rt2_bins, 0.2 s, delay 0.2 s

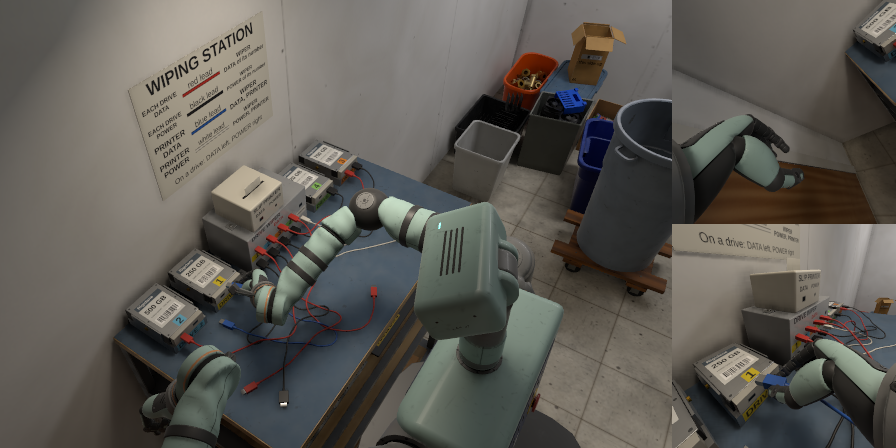R 605 -62 91, 71 20 -67, 27 -96 0, 3, tips 13 29 104, 14 51 105, 5 37 54. L 421 314 232, -7 16 -98, -91 -42 0, 16, tips 13 -19 104, 13 -59 105, 6 -36 62. Base. Camera -31 488 1132, 38 -59 -71, -84 -54 0

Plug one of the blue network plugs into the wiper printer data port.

0 127 85 130 128 127 116 255 128 130 127 128 127 127 128 128 128 128 128 128 128 128 128 204 128 128 128 128 128 128 128 128 128 128 128 128
